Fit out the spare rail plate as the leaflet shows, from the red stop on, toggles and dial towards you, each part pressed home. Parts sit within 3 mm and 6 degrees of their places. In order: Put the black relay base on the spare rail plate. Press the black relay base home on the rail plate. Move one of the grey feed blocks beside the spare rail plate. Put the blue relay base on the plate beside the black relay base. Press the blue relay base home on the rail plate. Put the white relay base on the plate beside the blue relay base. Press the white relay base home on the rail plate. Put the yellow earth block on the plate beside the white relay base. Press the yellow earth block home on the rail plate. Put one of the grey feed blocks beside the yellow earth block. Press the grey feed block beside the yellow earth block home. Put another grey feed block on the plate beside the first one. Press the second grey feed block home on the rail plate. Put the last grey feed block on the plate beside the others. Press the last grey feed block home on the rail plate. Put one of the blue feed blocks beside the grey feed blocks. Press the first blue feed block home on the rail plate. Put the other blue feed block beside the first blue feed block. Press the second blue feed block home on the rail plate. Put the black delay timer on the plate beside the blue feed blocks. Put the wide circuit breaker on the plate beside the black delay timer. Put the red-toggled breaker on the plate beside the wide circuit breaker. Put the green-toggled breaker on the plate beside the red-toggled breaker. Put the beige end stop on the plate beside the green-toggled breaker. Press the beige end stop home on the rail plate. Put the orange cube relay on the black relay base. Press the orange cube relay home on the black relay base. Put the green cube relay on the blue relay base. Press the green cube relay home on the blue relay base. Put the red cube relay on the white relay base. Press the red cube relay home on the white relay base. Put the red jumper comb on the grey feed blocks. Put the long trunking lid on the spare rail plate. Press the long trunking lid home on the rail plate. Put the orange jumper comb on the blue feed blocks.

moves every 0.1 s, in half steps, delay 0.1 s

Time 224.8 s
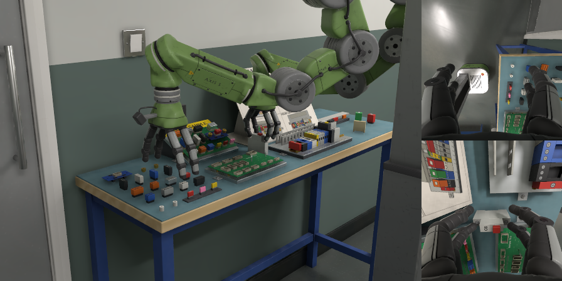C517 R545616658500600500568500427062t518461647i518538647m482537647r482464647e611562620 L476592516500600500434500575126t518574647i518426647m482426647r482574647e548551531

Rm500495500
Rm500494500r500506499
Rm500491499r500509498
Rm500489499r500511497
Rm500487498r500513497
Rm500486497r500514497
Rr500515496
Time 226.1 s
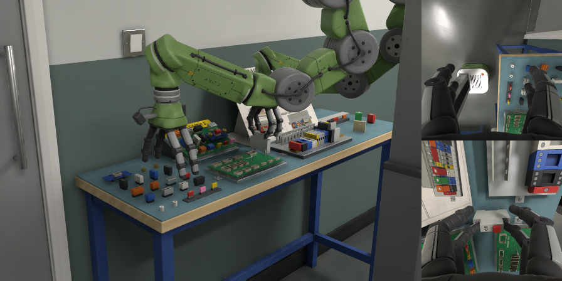C517 R548613659500600500568500427062t518461647i518538647m482528648r482472647e612562620 L476592516500600500434500575126t518574647i518426647m482426647r482574647e548551531

R590414538
R605408544
R609418548
R609436548
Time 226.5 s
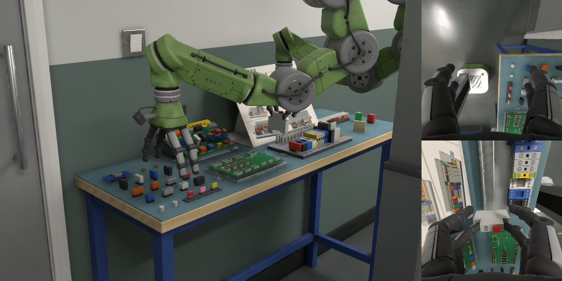C517 R566596668499600500568501427062t518461647i518538647m482528648r482472647e621558619 L476592516500600500434500575126t518574647i518426647m482426647r482574647e548551531

R609460548
R612480548
R612494548
R612498548
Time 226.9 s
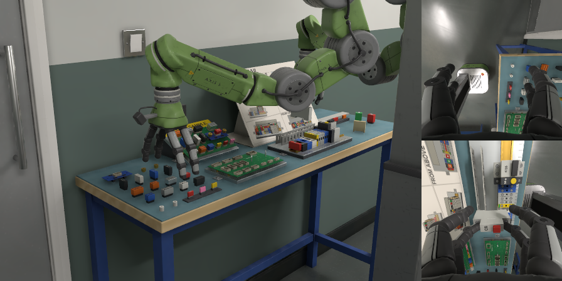C517 R588589677499600500568500427062t518461647i518538647m482528648r482472647e629552618 L476592516500600500434500575126t518574647i518426647m482426647r482574647e548551531

R610500546
R606500545
R593502538
R574504532501502499500
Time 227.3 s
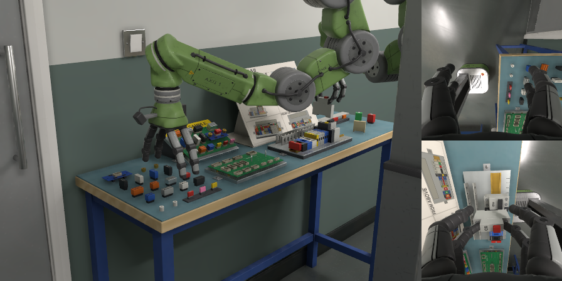C517 R609589687499600500568500427062t518461647i518538647m482528648r482472647e634551618 L476592516500600500434500575126t518574647i518426647m482426647r482574647e548551531

R549518521
R529534511
R513550504
R506560500501500499500
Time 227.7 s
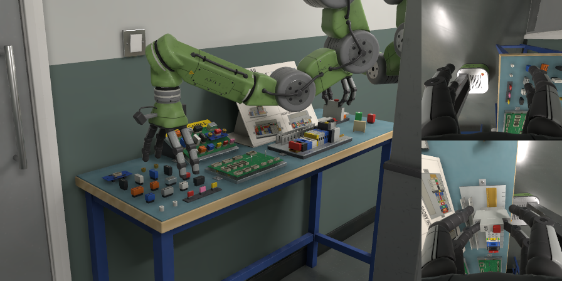C517 R618594691500600500568500427062t518461647i518538647m482528648r482472647e636552619 L476592516500600500434500575126t518574647i518426647m482426647r482574647e548551531

R501560499
R501552499
R503538500
R503522500
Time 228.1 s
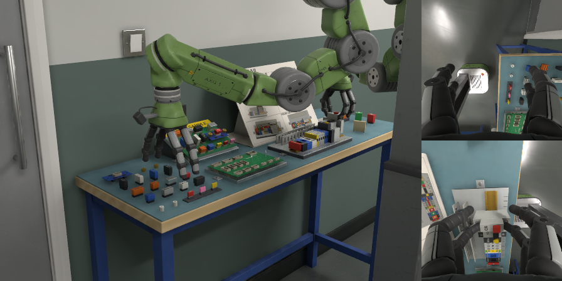C517 R618606691501600500568499427062t518461647i518538647m482528648r482472647e636558618 L476592516500600500434500575126t518574647i518426647m482426647r482574647e548551531

R501510499
hold
hold
Re503466491
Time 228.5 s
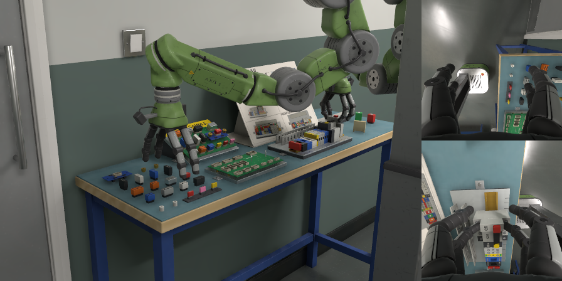C517 R618608691501600500568500427062t518461647i518538647m482528648r482472647e636560617 L476592516500600500434500575126t518574647i518426647m482426647r482574647e548551531

Re503464491
Re503464491
R503498497
hold
hold
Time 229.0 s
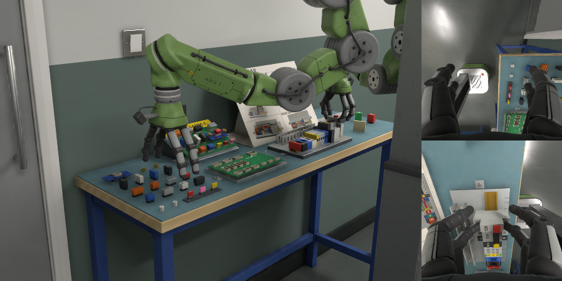C517 R618608691500600500568500427062t518461647i518538647m482528648r482472647e636560617 L476592516500600500434500575126t518574647i518426647m482426647r482574647e548551531

hold
R498504496501500499500
R496508493
R496508493
R500506497
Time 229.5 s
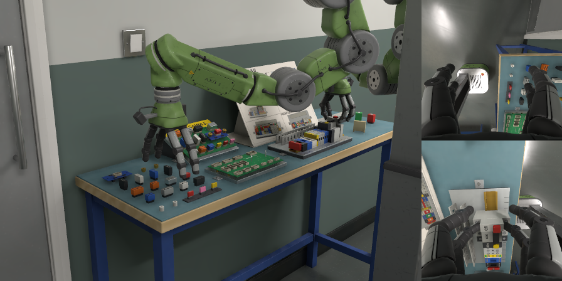C517 R618609690501600501568500427062t518461647i518538647m482528648r482472647e636560616 L476592516500600500434500575126t518574647i518426647m482426647r482574647e548551531

R501504499
R503504500
R501504499
R501504499
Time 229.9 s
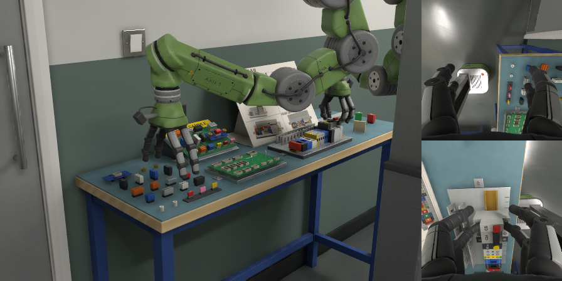C517 R618611690501600501568500427062t518461647i518538647m482528648r482472647e636561616 L476592516500600500434500575126t518574647i518426647m482426647r482574647e548551531

hold
hold
R501508499
R501518499
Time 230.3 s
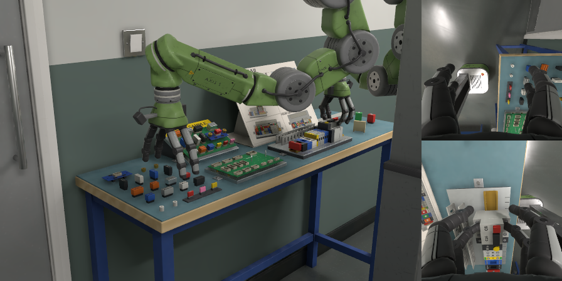C517 R618611690501600501568500427062t518461647i518538647m482528648r482472647e636561616 L476592516500600500434500575126t518574647i518426647m482426647r482574647e548551531

R503524497
R503530497m500498499r500502500
R504532496
R504536496
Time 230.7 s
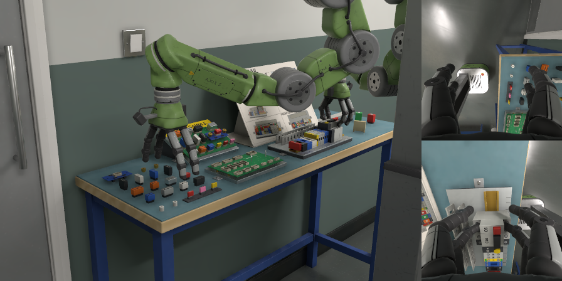C517 R617613690501600501568501427062t518461647i518538647m482529645r482472646e636562616 L476592515500600500434500575126t518574647i518426647m482426647r482574647e548551531

Rr500502501
R504534496498500496500m500498502
hold
hold
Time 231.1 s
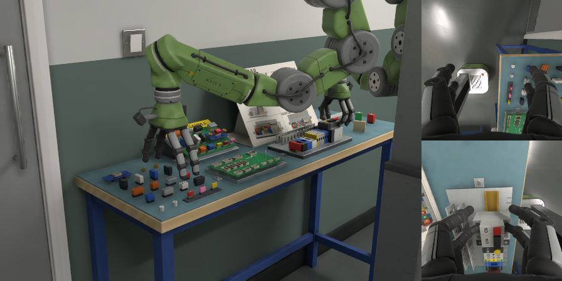C517 R617613690500600501568501427062t518461647i518538647m482529644r482472645e636562616 L476592515500600500434500575126t518574647i518426647m482426647r482574647e548551531

R504512496
R504494496
R503492497
R501494499m500499500
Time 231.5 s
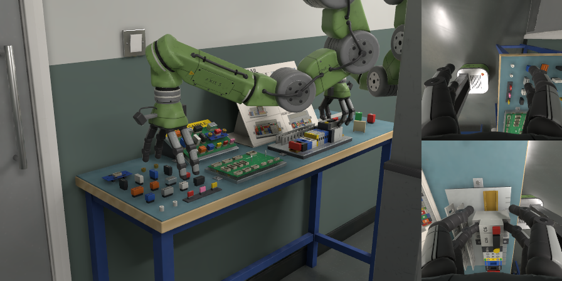C517 R618612690501600500568499427062t518461647i518538647m482529646r482470647e636562616 L476592516500600500434500575126t518574647i518426647m482426647r482574647e548551531

hold
R503496497m500498500
hold
Rm500499501r500503500
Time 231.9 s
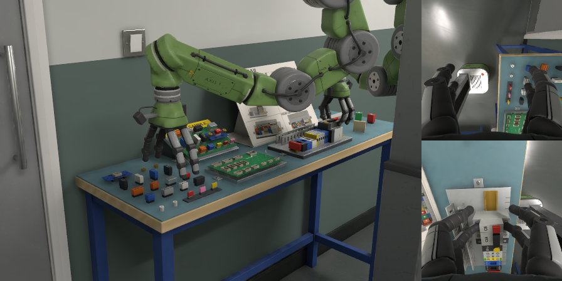C517 R618612690502600501568499427062t518461647i518538647m482529647r482470647e636561616 L476591516500600500434500575126t518574647i518426647m482426647r482574647e548551531

Rm500511500r500490500
Rr500488500
Rm500510499
Rm500503499r500497499
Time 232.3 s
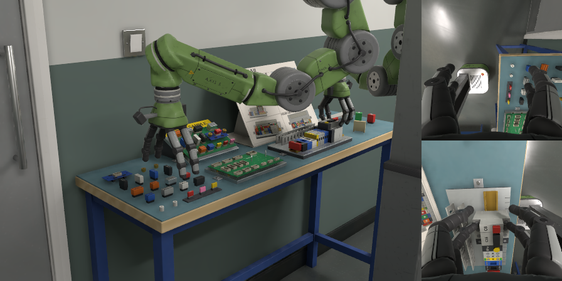C517 R618612690502600501568499427062t518461647i518538647m482537647r482461647e636561616 L476592516500600500434500575126t518574647i518426647m482426647r482574647e548551531

Rr500502499
Rm500499500
Rm500499500r500502500
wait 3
R501488499t500498500i500503500m500503500r500497500
R503478500
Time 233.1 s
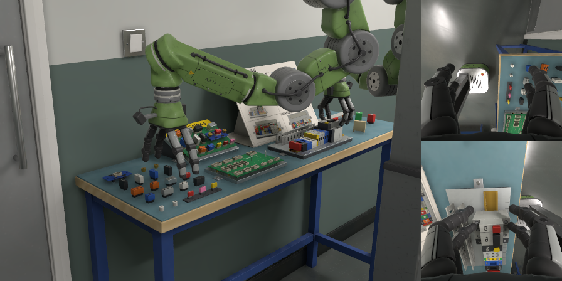C517 R618612690502600501568499427062t518461647i518538647m482538646r482462647e636561616 L476592516500600500434500575126t518574647i518426647m482426647r482574647e548551531

R503476500r500497500
R501480499
R503482497
R501482499
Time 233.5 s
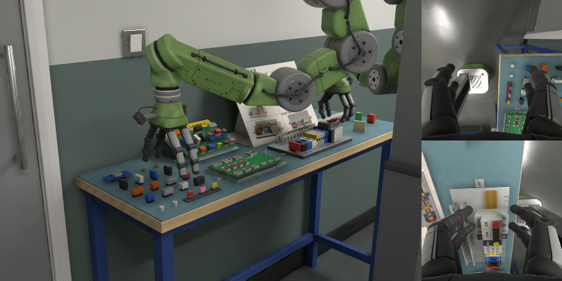C517 R618608690502600501568499427066t518459647i518541647m482541646r482459647e636560616 L476592516500600500434500575126t518574647i518426647m482426647r482574647e548551531

R501488499
hold
hold
hold
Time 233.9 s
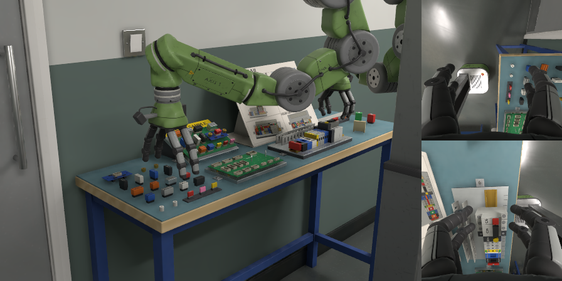C517 R618605690502600501568499427066t518459647i518541647m482541646r482459647e636559617 L476592516500600500434500575126t518574647i518426647m482426647r482574647e548551531

B500498500
B501492500
B503483500
B504473500
B505464500
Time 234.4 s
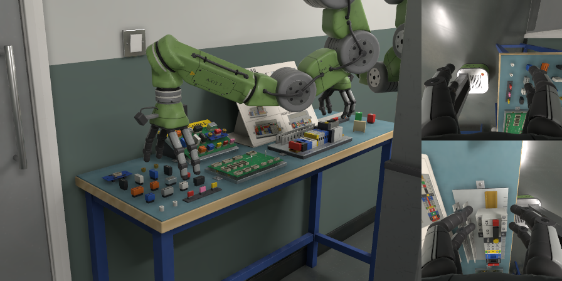C517 R619605691502600501568499427066t518459647i518541647m482541646r482459647e638559619 L477592517500600500434500575126t518574647i518426647m482426647r482574647e550551534

B506456500
B508449500
B508444500
B509439500
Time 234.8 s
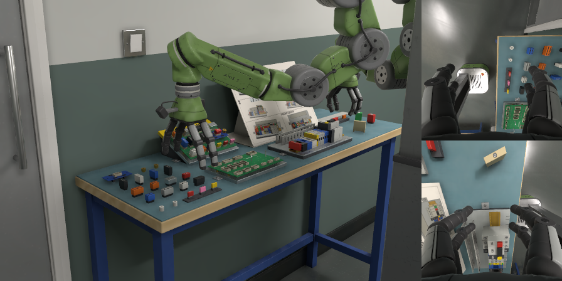C517 R630605706502600501568499427066t518459647i518541647m482541646r482459647e649559633 L488591532500600500434500575126t518574647i518426647m482426647r482574647e561551547

B509435501
R503500500 B510433501
B510432500
B510431500
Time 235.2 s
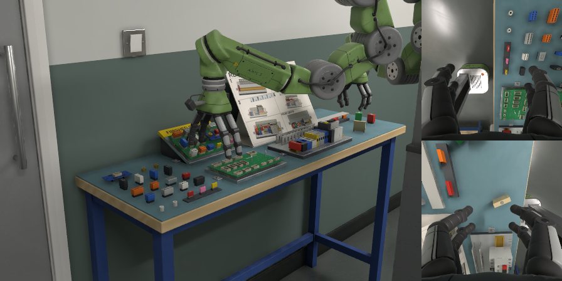C517 R646605726502600501568499427066t518459647i518541647m482541646r482459647e665559653 L504592552500600500434500575126t518574647i518426647m482426647r482574647e577551568

B510433500
B509435500
B509440500
B508445500
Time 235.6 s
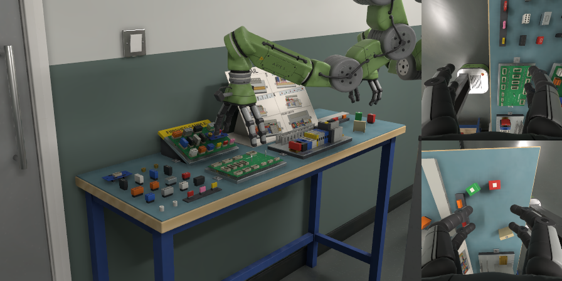C517 R664606749502600501568499427066t518459647i518541647m482541646r482459647e682559676 L522591575500600500434500575126t518574647i518426647m482426647r482574647e594551590

B507451500
B506458500
B505466501
B504475500
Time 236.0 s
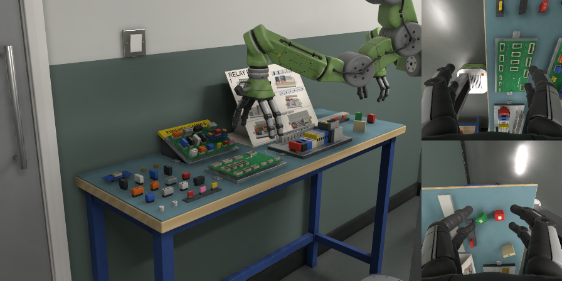C517 R677606766502600501568499427066t518459647i518541647m482541646r482459647e695559692 L535591592499600500434500575126t518574647i518426647m482426647r482574647e607551607

B502484500
hold
hold
hold
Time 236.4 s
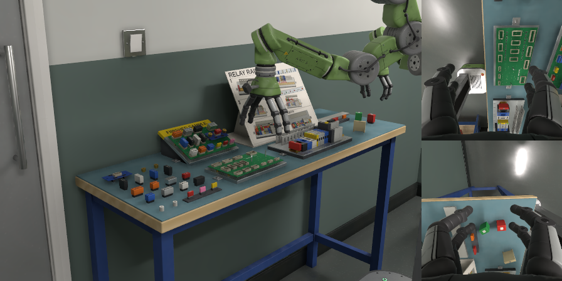C517 R681606772502600500568499427066t518459647i518541647m482541646r482459647e700559698 L540591598499600499434500575126t518574647i518426647m482426647r482574647e612551613

hold
hold
hold
hold
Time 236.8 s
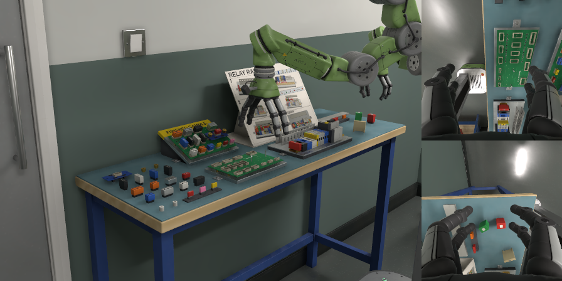C517 R680605771502600501568499427066t518459647i518541647m482541646r482459647e699559698 L539592596500600500434500575126t518574647i518426647m482426647r482574647e612551612

hold
hold
hold
R489498497t500502500i500498500m500498500r500502500
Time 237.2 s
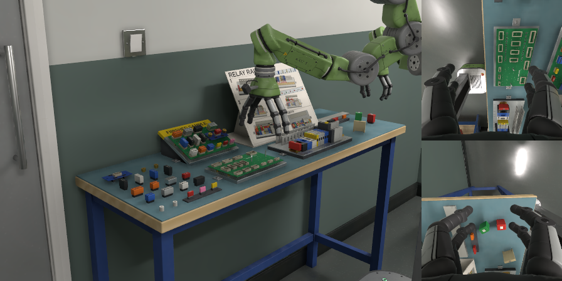C517 R681605771502600501568499427066t518459647i518541647m482541646r482459647e699559698 L539591597500600500434500575126t518574647i518426647m482426647r482574647e612551612

R473500499t500506499i500492499m500492499r500508499
R448500503t500502500i500498500m500498500r500502500
R424500505499498501500
R400500504
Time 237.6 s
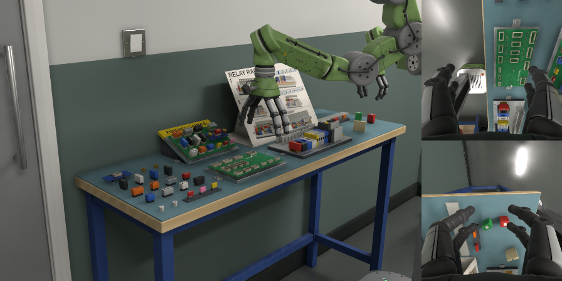C517 R675605771502600501568499427058t518463646i518537646m482536646r482464646e698559700 L539592597500600500434500575126t518574647i518426647m482426647r482574647e612551612

R386498504500498503500t500499500
R377498505501498501500r500499500
R377498505500498503500
R378498503500498503500
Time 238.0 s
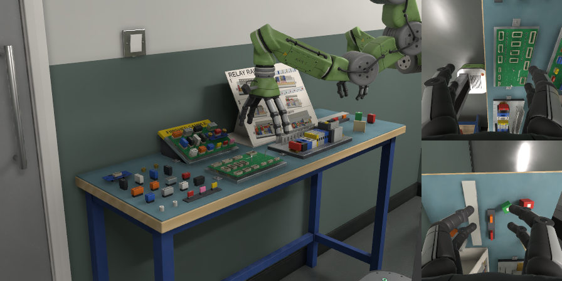C517 R652605773502600500569499428061t518461647i518539647m482538646r482462647e690558707 L539592597500600500434500575126t518574647i518426647m482426647r482574647e612551612

R380498505
R378498506500498503500
R381498506502496504500
R391500504
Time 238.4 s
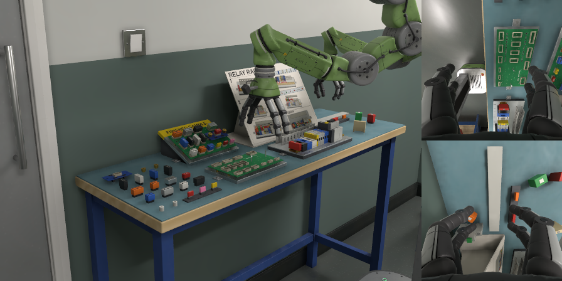C517 R627606774502600500570498429061t518461647i518539647m482538646r482461647e676555716 L539592597500600500434500575126t518574647i518426647m482426647r482574647e612551612

R407506502
R434510503
R460514504
R484510502500498503500
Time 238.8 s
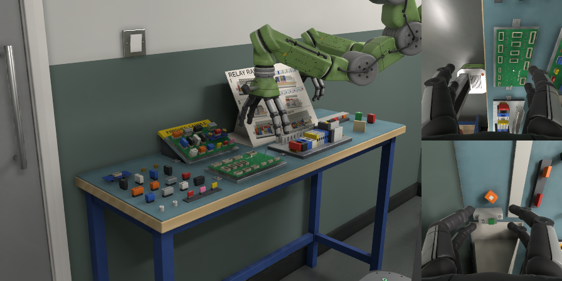C517 R607607774501600500571499430061t518461647i518539647m482538646r482461647e663549722 L539592597500600500434500575126t518574647i518426647m482426647r482574647e612551612

hold
hold
hold
hold
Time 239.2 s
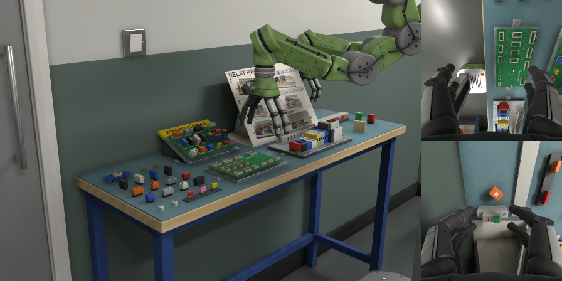C517 R605608774500600500572500430061t518461647i518539647m482538646r482461647e662548722 L539592597500600500434500575126t518574647i518426647m482426647r482574647e612551612

hold
R506510500
R506522500
R506532500
R504530501
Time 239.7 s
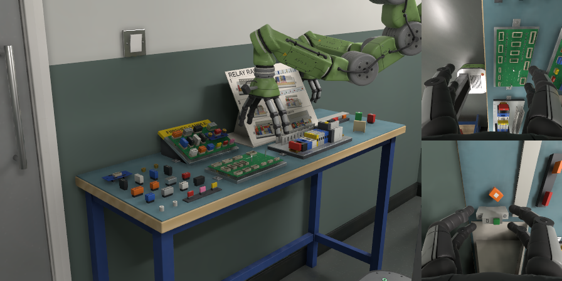C517 R605610775500600500572500430061t518461647i518539647m482538646r482461647e662549722 L539592597500600500434500575126t518574647i518426647m482426647r482574647e612551612

R503524500
R503516500
hold
hold
